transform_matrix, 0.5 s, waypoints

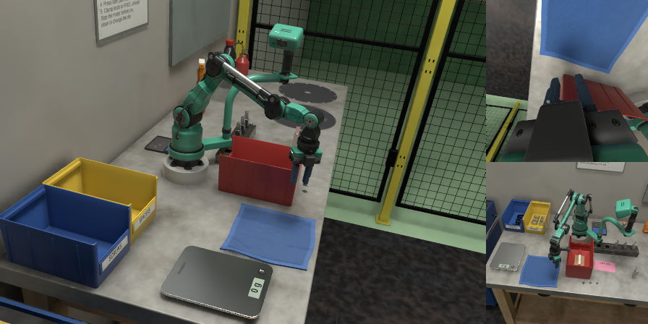R 341 178 1012, -5 -2 -100, -27 -96 3, 24. Camera 1120 -511 1595, -74 48 -47, 50 86 10
matrix: 0.961 -0.273 -0.049 0.341 -0.274 -0.962 -0.017 0.178 -0.042 0.029 -0.999 1.012; gripper: 0.024

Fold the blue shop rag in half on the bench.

matrix: 0.750 -0.661 -0.002 0.440 -0.661 -0.750 0.000 0.164 -0.001 0.001 -1.000 0.970
